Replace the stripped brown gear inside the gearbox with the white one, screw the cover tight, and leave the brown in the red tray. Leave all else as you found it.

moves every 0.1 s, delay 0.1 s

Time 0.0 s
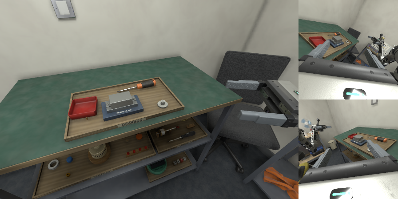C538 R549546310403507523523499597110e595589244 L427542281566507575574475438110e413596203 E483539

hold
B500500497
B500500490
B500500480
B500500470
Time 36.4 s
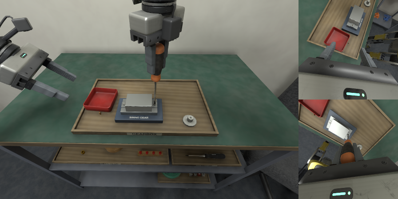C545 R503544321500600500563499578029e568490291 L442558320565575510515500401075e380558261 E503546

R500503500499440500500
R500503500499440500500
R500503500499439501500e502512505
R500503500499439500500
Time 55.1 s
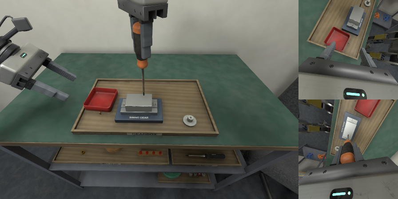C545 R493534322500600500458500591029e559487291 L442558320565575510515500401075e380558261 E503546

R478500500500555500500e475489493
R479501500500555500500
R480502501500555500500
R483502500500555500500
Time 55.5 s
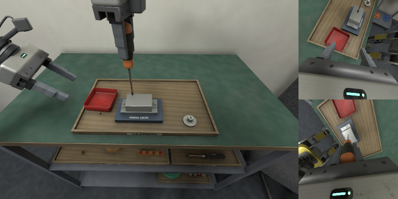C545 R484534322500600500536500593029e549483289 L442558320565575510515500401075e380558261 E503546

R485502500501555500500
R488502500501555500500
R491502500500555500500
R495504500500556500500
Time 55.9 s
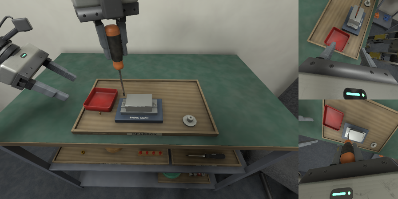C545 R478535322500600500593500538029e541481286 L442558320565575510515500401075e380558261 E503546

R498507499500555500500
R499511499500554500500
R499513500500551500500
R500509500500533500500
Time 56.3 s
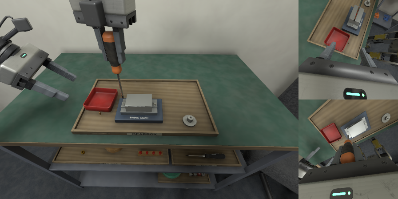C545 R477539322500600500592500460029e538479283 L442558320565575510515500401075e380558261 E503546

R500503499500513500500
R500500500
hold
hold
R500499500500500500500
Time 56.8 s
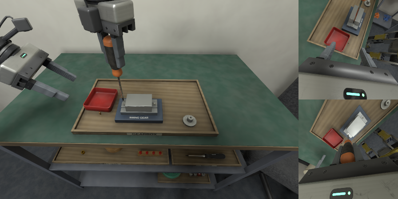C545 R477540322500600500582500442029e537478282 L442558320565575510515500401075e380558261 E503546

hold
R500500500
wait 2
R501502499500492500500
R501505499500484500500
R500506499500480500500
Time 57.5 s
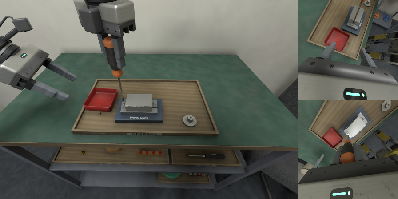C545 R477541322500600500588500452029e538479283 L442558320565575510515500401075e380558261 E503546

R500507499500481500500
R500506500500488500500
R500506500
R500505500
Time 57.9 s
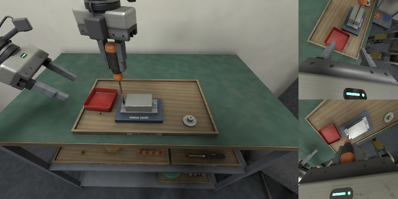C545 R477544322500600500595500469029e539480285 L442558320565575510515500401075e380558261 E503546

R500505500500498500500
R500504500500486500500
R500504500500471500500
R500503500500456500500e504507506
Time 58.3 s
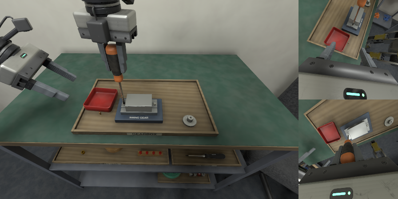C545 R477545322500600500598500482029e539481286 L442558320565575510515500401075e380558261 E503546

R500503500500446500500
R500503501499442500500
R500503501499441500500
R500503500499441500500
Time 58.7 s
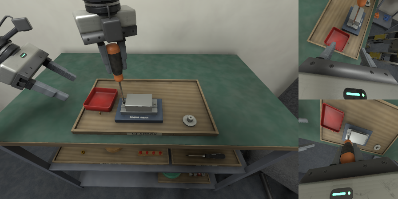C545 R477544322500600500583500556029e541485289 L442558320565575510515500401075e380558261 E503546

R500503500500441500500
R500503500499441500500e504511507
R500503501499441500500
R500503500499441500500
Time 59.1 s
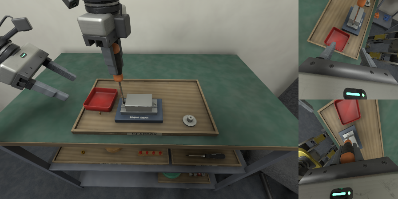C545 R477544322500600500512500599029e542490292 L442558320565575510515500401075e380558261 E503546

R500503500499445500500
R500503500499464500500
hold
R500503500500497500500
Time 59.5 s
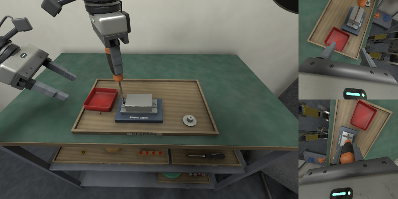C545 R477544322500600500451500587029e543494294 L442558320565575510515500401075e380558261 E503546

hold
hold
R500503500500476500500
R500503500500452500500e500507504
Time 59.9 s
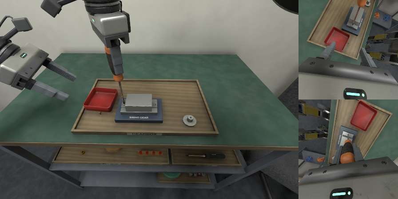C545 R477544322500600500447500585029e543494294 L442558320565575510515500401075e380558261 E503546

R500503500499441500500
R500503500499440500500
R500503500500440500500
R500503500500440500500
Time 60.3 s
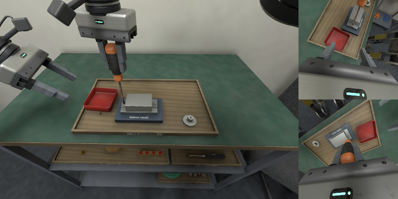C545 R477544322500600500400500506029e544498296 L442558320565575510515500401075e380558261 E503546

R500503500500440500500e499506503
R500503500500444500500
R500503500500464500500
hold
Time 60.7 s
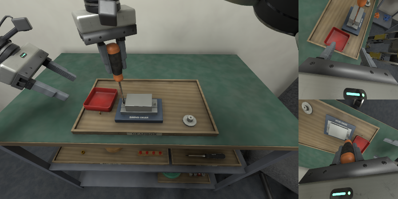C545 R477544322500600500421500438029e544500297 L442558320565575510515500401075e380558261 E503546

hold
hold
R500499500
R500495500500503499500
R500494500500524499500
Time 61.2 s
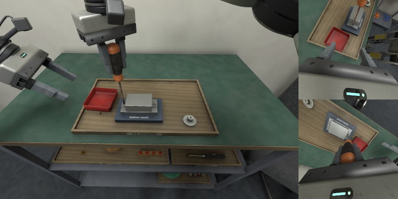C545 R477544322500600500422500437029e544500297 L442558320565575510515500401075e380558261 E503546

R499497500500546500500
R500499500500557500500
R500500501500559500500
R500500500500559500500
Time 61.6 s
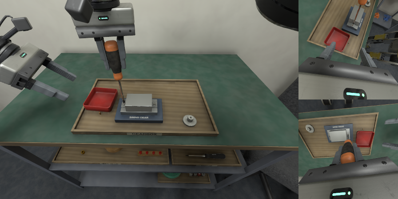C545 R477543322500600500400500497029e543498296 L442558320565575510515500401075e380558261 E503546

R500500500500559500500e500489495
R501499500500560500500
R501499500501560500500
R501500500501559500500
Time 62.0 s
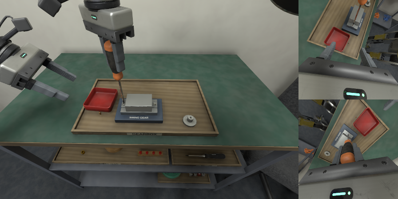C545 R477543322500600500434500575029e543494294 L442558320565575510515500401075e380558261 E503546

R500500500500559500500
R500500500500560500500
R500500500500560500500e497488492
R500499500500559500500
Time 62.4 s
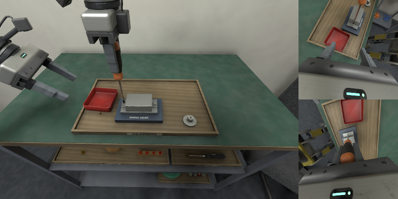C545 R477543322500600500525500597029e542489291 L442558320565575510515500401075e380558261 E503546

R500499500500559500500
R501500500500560500500
R501500499500560500500
R500500499500559499500e494487489
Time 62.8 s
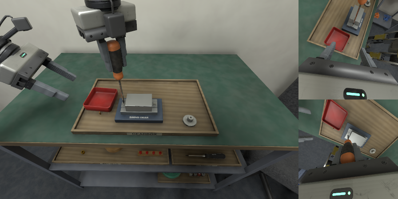C545 R477543322500600500590500543029e541485288 L442558320565575510515500401075e380558261 E503546

R499500500500559499500
R499499500501560500500
R500499500501560500500
R500500499500559500500
